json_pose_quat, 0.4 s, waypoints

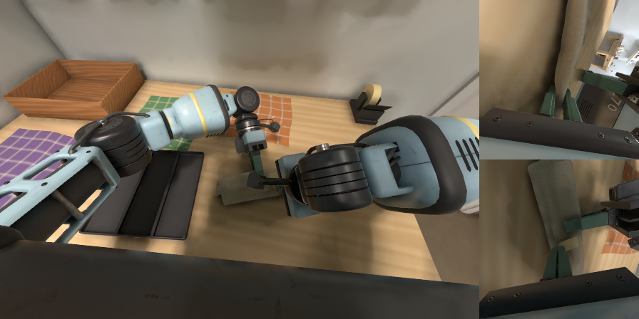R 399 -78 50, 38 11 -92, 88 26 40, 2. L 435 -28 23, -79 -28 -55, -52 -18 83, 15. Base. Head 5 55. Camera 207 6 431, 57 5 -82, 9 -100 0
{"right": {"position": [0.399, -0.078, 0.050], "rotation": [0.123, 0.585, 0.785, 0.162], "gripper": 0.002}, "left": {"position": [0.435, -0.028, 0.023], "rotation": [0.386, 0.719, -0.508, -0.274], "gripper": 0.015}, "base": [0.000, 0.000, 0.000], "head": [0.087, 0.961]}

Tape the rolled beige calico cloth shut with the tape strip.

{"right": {"position": [0.397, -0.078, 0.041], "rotation": [0.098, 0.590, 0.791, 0.130], "gripper": 0.000}, "left": {"position": [0.435, -0.027, 0.023], "gripper": 0.011}}
